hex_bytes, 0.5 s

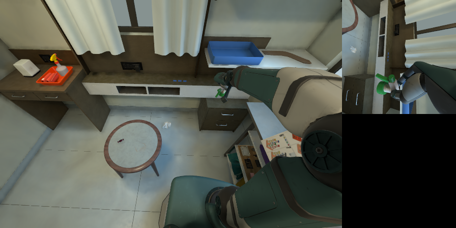R 279 440 522, 52 80 31, -52 0 86, 2, tips 16 34 124, 17 57 126, 7 45 63. Base. Camera 825, 0 79 61, 100 0 0

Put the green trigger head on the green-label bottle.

7F97FA807800800800FFF8008008008008008008008008007FB8005D2
